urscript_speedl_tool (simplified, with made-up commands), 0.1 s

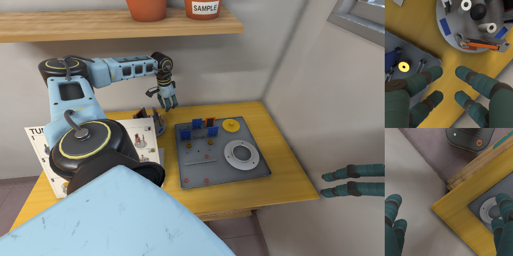R 330 307 74, 0 100 0, -85 0 53, 112, tips 19 -66 131, 19 66 131, -19 66 131, -19 -66 131. L -119 505 563, 0 100 0, -62 0 78, 14, tips 19 15 131, 19 -15 131, -19 -15 131, -19 15 131. Base. Head 49 50. Camera 1468, 0 77 64, 100 0 0

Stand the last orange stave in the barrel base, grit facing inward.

right: speedl(in_tool([0.000, 0.000, 0.000, 0.00, 0.00, 0.00]), a=5)
right: rq_move(0)
right: set_thumb([0.000, 0.000, 0.000])
right: set_index([0.000, 0.000, 0.000])
right: set_middle([0.000, 0.000, 0.000])
right: set_ring([0.000, 0.000, 0.000])
left: speedl(in_tool([-0.216, -0.150, 0.030, 0.04, 0.00, 0.62]), a=5)
left: rq_move(223)
left: set_thumb([0.000, 0.000, 0.000])
left: set_index([0.000, 0.000, 0.000])
left: set_middle([0.000, 0.000, 0.000])
left: set_ring([0.000, 0.000, 0.000])
set_base([0.000, 0.000, 0.00])
set_head([0.00, 0.00])
